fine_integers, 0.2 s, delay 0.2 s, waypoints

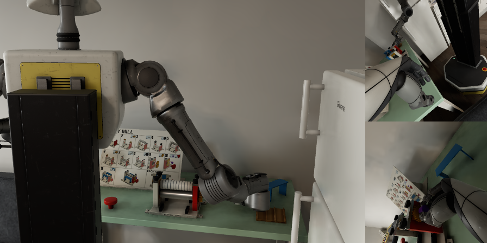R 391 -466 105, 22 97 3, 93 -20 -31, 13, tips 16 36 134, 26 66 135, 6 65 135, -11 46 60. L 402 267 132, 0 0 -100, 34 94 0, 36, tips 14 -25 134, 26 -77 136, 6 -77 135, -11 -43 71. Base. Camera -1052 -299 707, 98 -3 -21, -3 -100 1
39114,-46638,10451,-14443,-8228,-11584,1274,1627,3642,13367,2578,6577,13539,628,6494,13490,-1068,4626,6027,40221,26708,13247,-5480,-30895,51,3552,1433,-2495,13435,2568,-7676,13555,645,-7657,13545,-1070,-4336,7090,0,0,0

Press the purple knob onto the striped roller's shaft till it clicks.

39097,-46416,10549,-14443,-8229,-11585,54,1327,5742,12566,2344,5383,13143,593,5507,13055,-1064,4545,6089,40237,26744,13231,-5673,-30973,-40,3511,1469,-2512,13436,2566,-7680,13553,642,-7661,13542,-1073,-4388,7029,-3,3,0
